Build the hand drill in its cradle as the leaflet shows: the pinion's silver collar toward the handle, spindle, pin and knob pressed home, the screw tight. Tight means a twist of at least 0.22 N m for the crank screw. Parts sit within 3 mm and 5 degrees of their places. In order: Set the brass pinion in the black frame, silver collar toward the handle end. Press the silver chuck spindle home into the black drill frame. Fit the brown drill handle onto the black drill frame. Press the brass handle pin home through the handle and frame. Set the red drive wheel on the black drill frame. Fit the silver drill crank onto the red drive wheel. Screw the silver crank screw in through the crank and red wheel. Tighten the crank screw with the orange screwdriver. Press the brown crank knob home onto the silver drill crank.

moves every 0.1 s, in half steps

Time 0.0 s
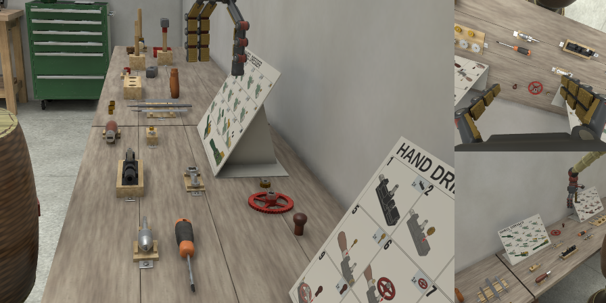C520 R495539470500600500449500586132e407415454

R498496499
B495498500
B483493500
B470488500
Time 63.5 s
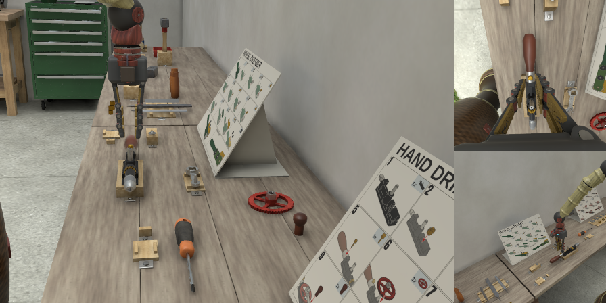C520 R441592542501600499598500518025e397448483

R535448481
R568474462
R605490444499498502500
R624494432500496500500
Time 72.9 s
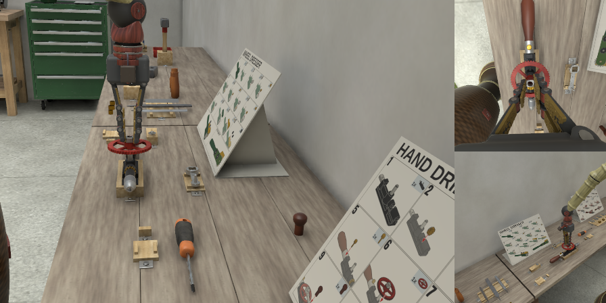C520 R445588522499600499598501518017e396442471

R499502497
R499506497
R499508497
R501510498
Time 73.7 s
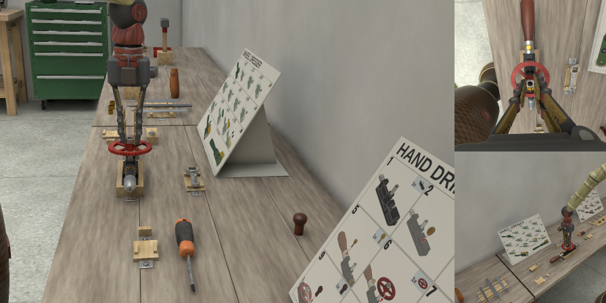C520 R445589522499600499598501518017e397443471

hold
hold
hold
R497494497
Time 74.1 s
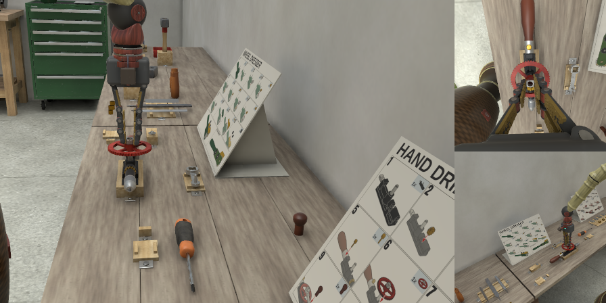C520 R445589522499600499598501518017e396443471

hold
R496494499
hold
R500496500
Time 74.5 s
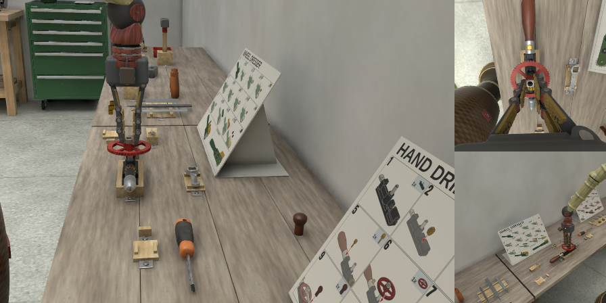C520 R444589522500600499598501518017e396443471

hold
R503496499
R503496497
hold
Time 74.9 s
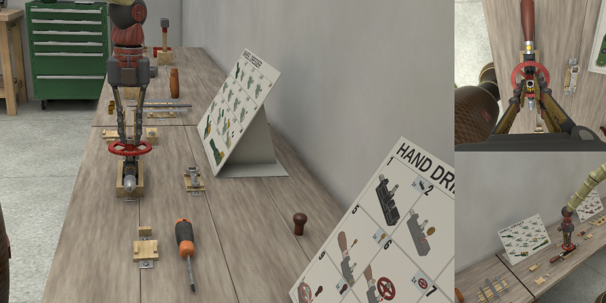C520 R445589522499600499598501518017e397443471

R500494496
R500494496
R500496494
R498496495
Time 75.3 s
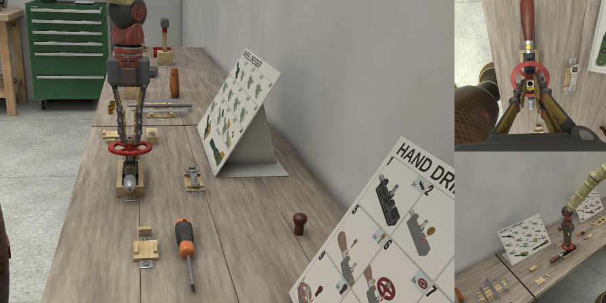C520 R445589522499600499598501518017e397443471

hold
R495496496
hold
R498498499
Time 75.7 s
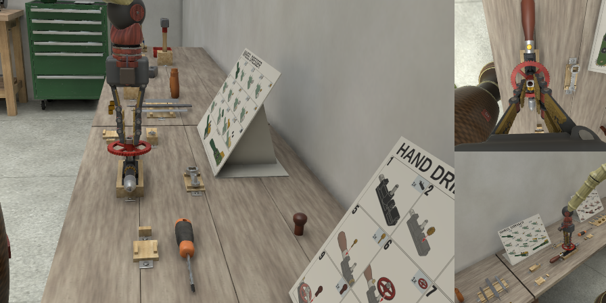C520 R445589522500600499598500518017e396443471

R500500500
R500504500
R501508498
R501496498
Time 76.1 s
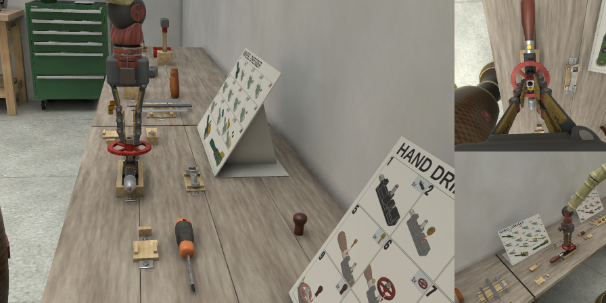C520 R445589522499600499598501518017e397443471

hold
hold
hold
hold
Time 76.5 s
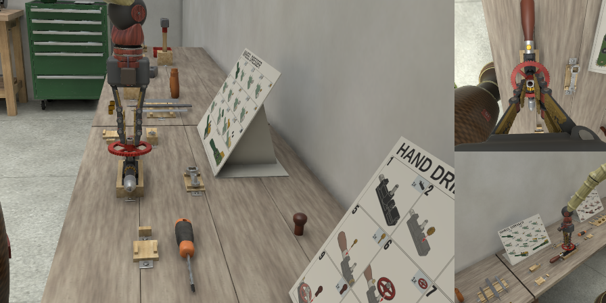C520 R445589522499600499598501518017e396443471

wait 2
R499496497
R497496497
hold
R496496499
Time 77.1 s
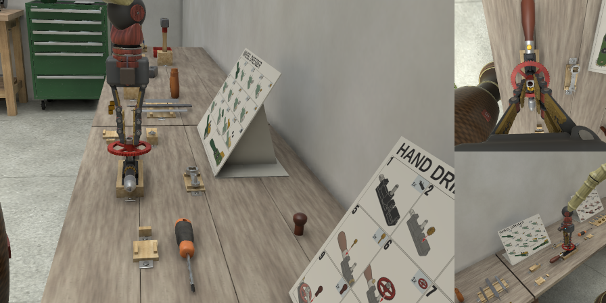C520 R445589522500600499598501518017e396443471

R498496499
R500496500
R502496501
R503496499
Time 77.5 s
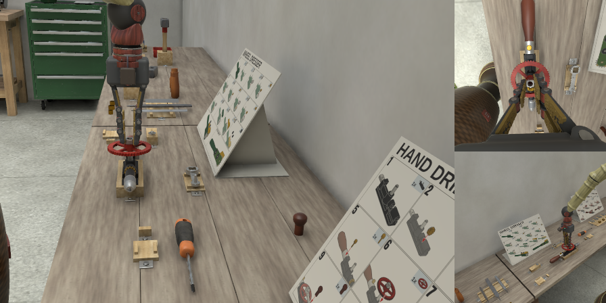C520 R445589522499600499598501518017e396443472

R503494497
R502494494
hold
R500496494
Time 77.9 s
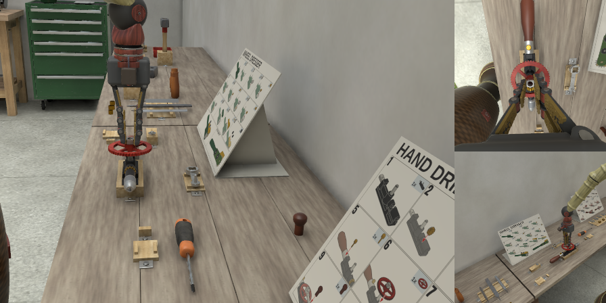C520 R445589522499600499598501518017e397443471

R498496493
hold
R496496494
R495496496
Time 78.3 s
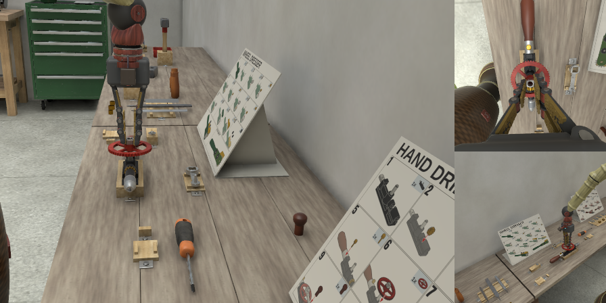C520 R445589522499600500598501518017e396443471

R497496497
R499498497
R501502498
R501504498
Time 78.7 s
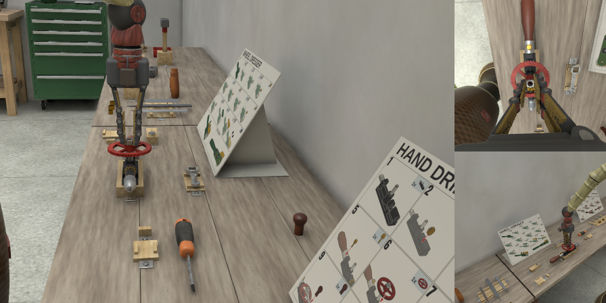C520 R445590522499600499598501518017e397443471

R501506498
R499506497
R499506497
R499504497
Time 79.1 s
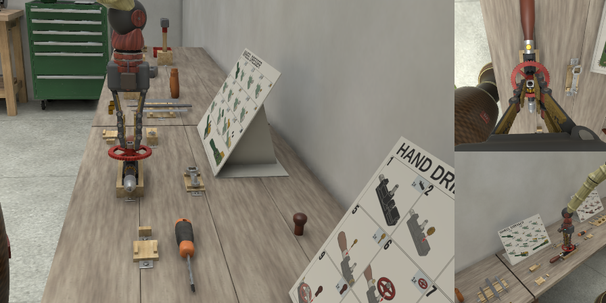C520 R445592522499600499598501518017e398444473

R499502497
R499500497
R497498497
R497498497
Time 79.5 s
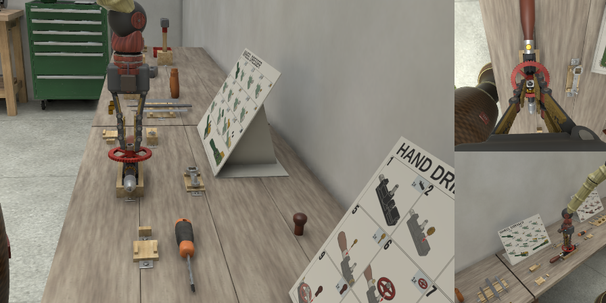C520 R445593522499600499598501518017e398445473

R497502497
R499506497
R499510497
R499496497
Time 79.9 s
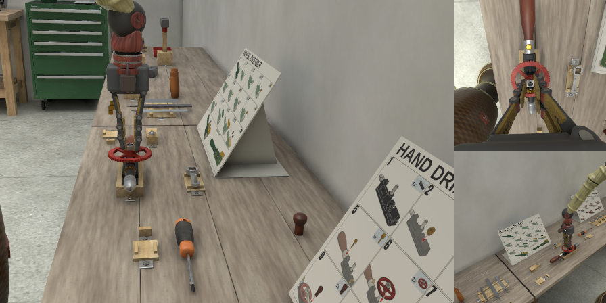C520 R445593522500600500598500518017e398445473

hold
hold
hold
hold
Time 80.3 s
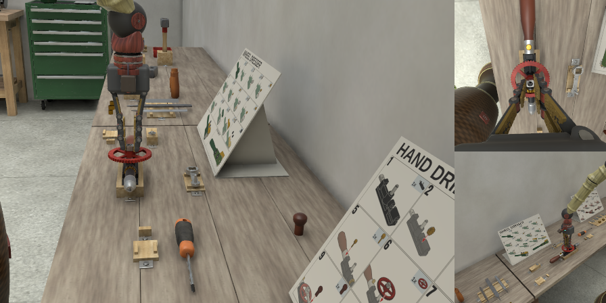C520 R445593522499600499598501518017e398445473

hold
hold
R501496498
R503496499
R502496501
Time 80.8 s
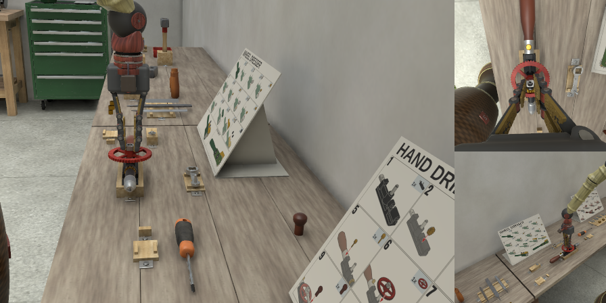C520 R445593522499600499598501518017e398445473

hold
R499496497
R498496495
hold
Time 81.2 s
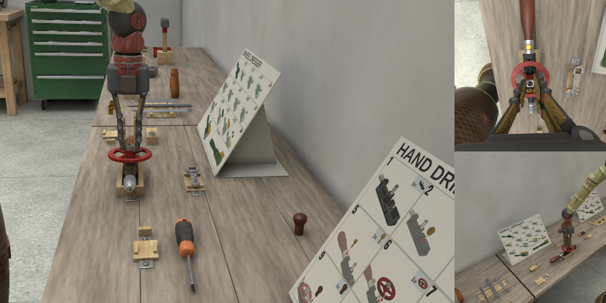C520 R445594522499600499598501518017e398445473

R498496495
R500496496
R502496494
hold
hold
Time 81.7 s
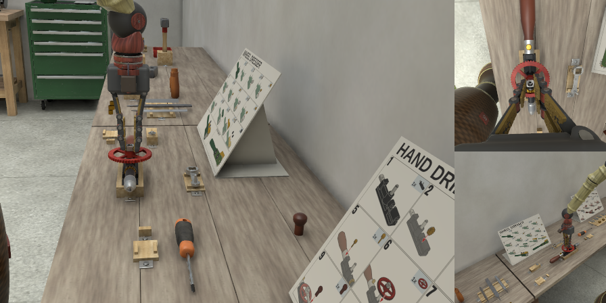C520 R445594522499600500598501518017e398445473

R499496497
R498496499
R497496501
hold
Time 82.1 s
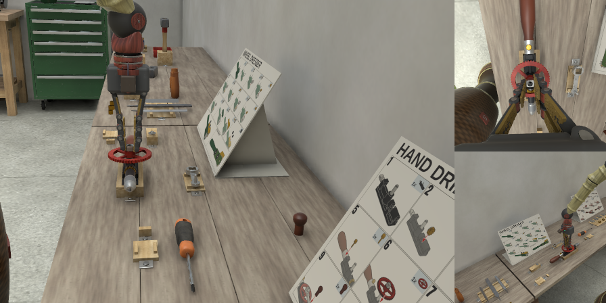C520 R445594522499600499598501518017e398445473

R499496497
R500496496
R501500496
R501502496
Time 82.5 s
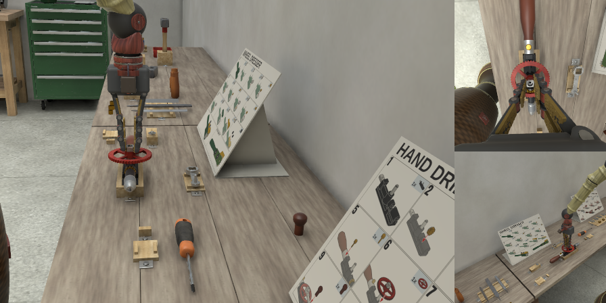C520 R445594522499600499598501518017e398445473

R499504497
R499504497
R499504497
R499502497
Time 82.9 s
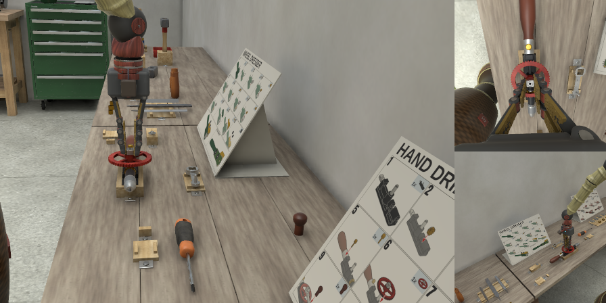C520 R445596522499600499598501518017e399446474

hold
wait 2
R499496497500500500513
hold
hold
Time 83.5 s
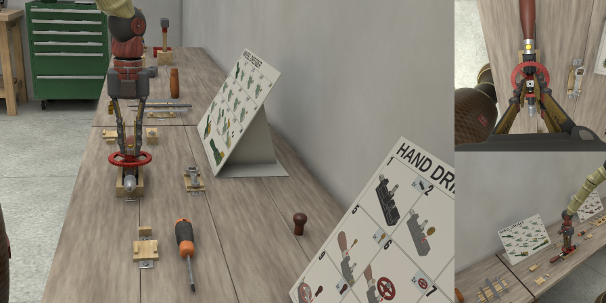C520 R445596522500600499598500518018e399446474

hold
hold
hold
R501494498
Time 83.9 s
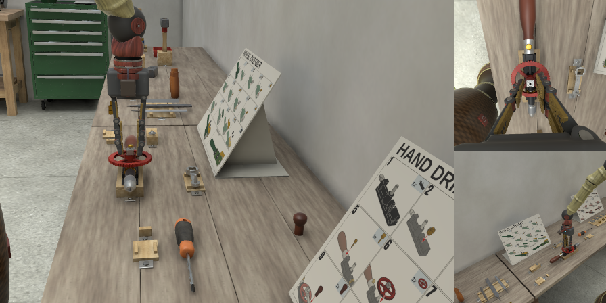C520 R445596522500600499598501518030e399446474

R501476498
R499454497
R499438497
R503434497500500500513
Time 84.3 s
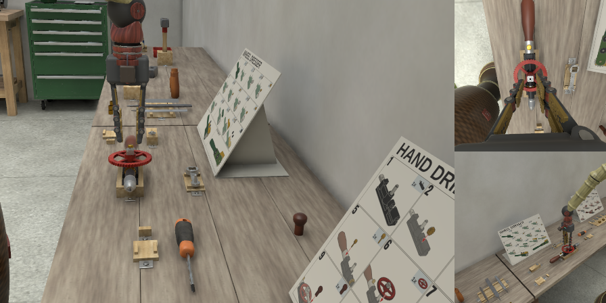C520 R445586522500600499598500518030e396442471

R528444504
R558464511
R595490519
R620512522
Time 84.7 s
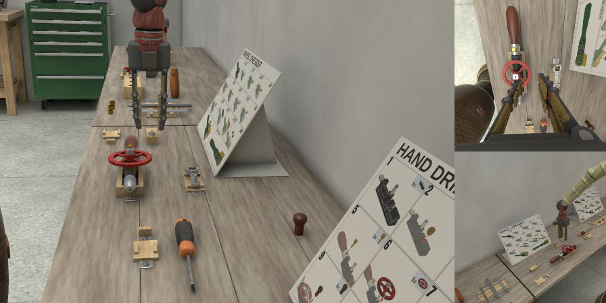C520 R460581526499600499598501518042e400443471

R614548520
R592578516503498499500
R563588509
R545574506
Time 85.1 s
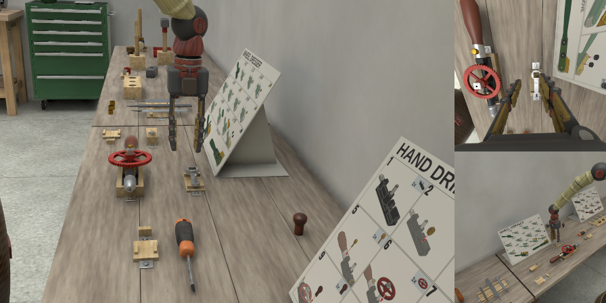C520 R478597530498600499598502519043e417456479

R526550504
R515530499
R507512498
hold
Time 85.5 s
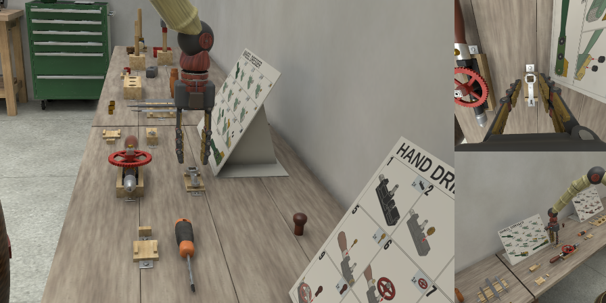C520 R481603530499600500598501519043e422462482

hold
hold
hold
hold
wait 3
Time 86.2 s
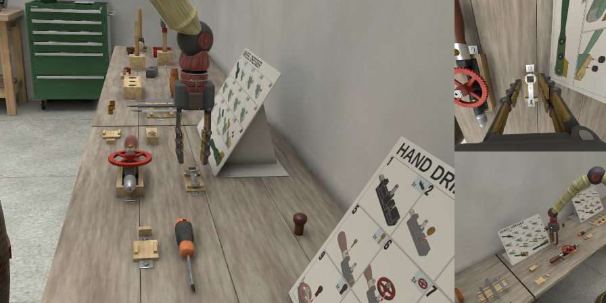C520 R481603530500600500598500519043e422462482

R499512497
R499526497500502500500
R499530497
R500520500
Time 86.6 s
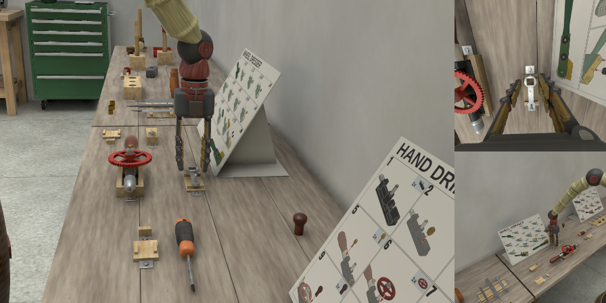C520 R481608530499600500598501518043e423465484

R499512497
R499504497501500498460
R501498498501500498460
R499496497500500500460
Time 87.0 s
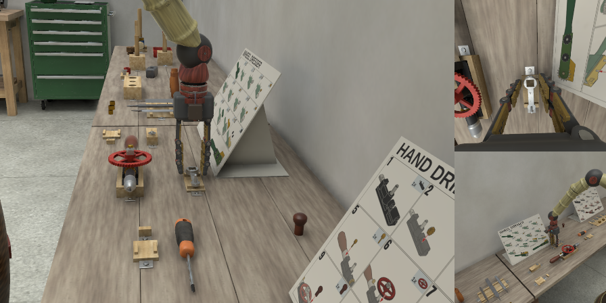C520 R481610530500600500598500518043e424466484

R499498497
R499498497500500500460
hold
hold
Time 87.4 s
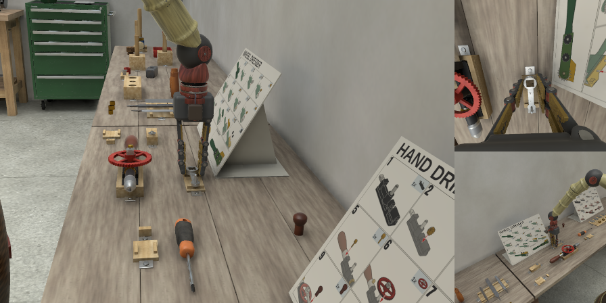C520 R481610530500600500598500518031e424466484

hold
hold
hold
R501492498
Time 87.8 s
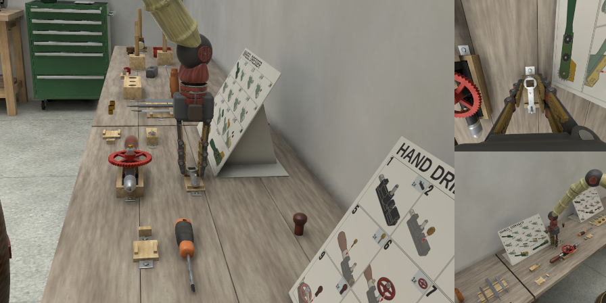C520 R481610530500600500598500518030e424466484

R501472498
R499450497
R495432496
R487424495
